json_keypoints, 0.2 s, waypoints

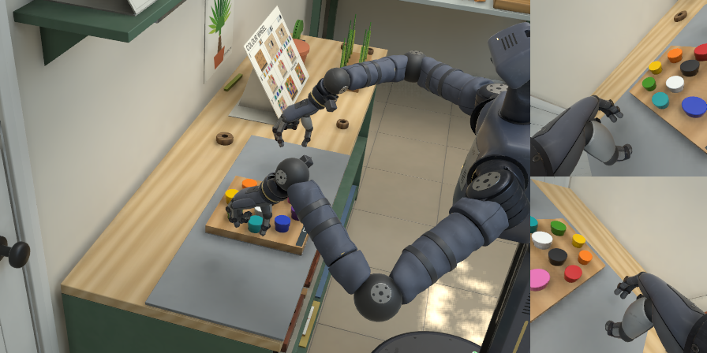R 592 -173 130, 0 0 -100, 97 25 -1, 50, tips 15 14 124, 23 79 125, 6 79 125, -10 40 66, -21 39 60. L 592 249 134, -1 -1 -100, -96 27 1, 50, tips 15 -14 124, 24 -80 126, 6 -79 125, -10 -40 66, -21 -39 60. Base. Camera 277 1460 1111, 19 -81 -55, -96 -27 7
{"right": {"points": [593.1, -172.9, 249.7, 558.6, -182.0, 129.9, 626.4, -164.3, 129.5], "thumb": [14.8, 14.2, 124.2], "index": [23.5, 79.1, 125.2], "middle": [5.9, 79.5, 125.0], "ring": [-9.7, 40.1, 66.2], "little": [-21.4, 39.1, 59.7]}, "left": {"points": [592.6, 249.8, 253.9, 557.6, 258.6, 134.2, 625.4, 239.7, 133.7], "thumb": [15.0, -14.1, 124.2], "index": [23.8, -79.6, 125.6], "middle": [5.8, -79.5, 125.0], "ring": [-9.9, -39.9, 65.8], "little": [-21.5, -38.9, 59.6]}, "base": [0.0, 0.0, 0.000]}

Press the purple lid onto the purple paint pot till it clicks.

{"right": {"points": [593.7, -173.2, 250.3, 558.7, -182.4, 130.5, 627.5, -164.4, 130.1], "thumb": [14.8, 13.8, 124.0], "index": [24.4, 79.9, 125.2], "middle": [5.1, 79.3, 125.0], "ring": [-9.7, 40.3, 65.3], "little": [-21.6, 39.2, 59.3]}, "left": {"points": [595.4, 257.9, 250.8, 560.6, 267.1, 131.0, 628.5, 248.3, 130.5], "thumb": [14.9, -14.3, 124.2], "index": [23.8, -79.4, 125.6], "middle": [5.8, -79.3, 125.0], "ring": [-10.0, -40.0, 65.4], "little": [-21.4, -38.7, 59.8]}, "base": [0.0, 0.0, 0.001]}
